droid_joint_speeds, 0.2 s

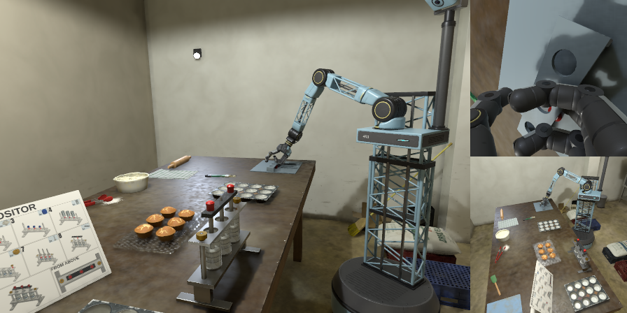R joints 90 62 2 92 79 27 50, 213 -786 35, 48 -31 -82, -69 44 -57, 53, tips 0 -65 176, 30 -25 119, 0 11 178, -30 -25 120. Torso joints 719. Base. Camera 1712 940 566, -54 -82 -20, -83 56 -3

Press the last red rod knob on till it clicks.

[-0.01, -0.04, 0.10, 0.13, 0.15, -0.12, -0.15, 0.66, 0.000, 0.000, 0.000, 0.000, 0.000, 0.000, 0.000, 0.000, 0.000, 0.000, 0.000, 0.000, 0.000, 0.000, 0.000, 0.00]
